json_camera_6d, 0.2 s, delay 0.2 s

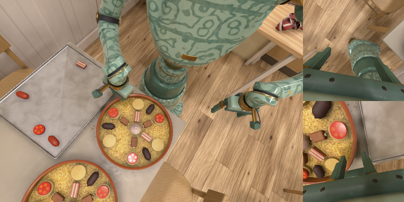R -138 -26 707, -14 35 93, -79 -60 10, 38. L 324 49 714, -16 34 93, -98 -17 -11, 110. Base. Camera 1518, 15 -35 -93
{"right": {"position": [-0.138, -0.026, 0.707], "rotation": [-0.594, 0.719, -0.361, -0.792, -0.602, 0.103], "gripper": 0.038}, "left": {"position": [0.324, 0.049, 0.714], "rotation": [-0.117, 0.926, -0.360, -0.980, -0.165, -0.107], "gripper": 0.110}, "base": [0.000, 0.000, 0.000]}

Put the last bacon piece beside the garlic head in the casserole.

{"right": {"position": [-0.186, -0.067, 0.722], "rotation": [-0.804, 0.501, -0.319, -0.575, -0.792, 0.204], "gripper": 0.038}, "left": {"position": [0.324, 0.049, 0.714], "rotation": [-0.117, 0.925, -0.361, -0.981, -0.165, -0.106], "gripper": 0.110}, "base": [0.000, 0.000, 0.000]}
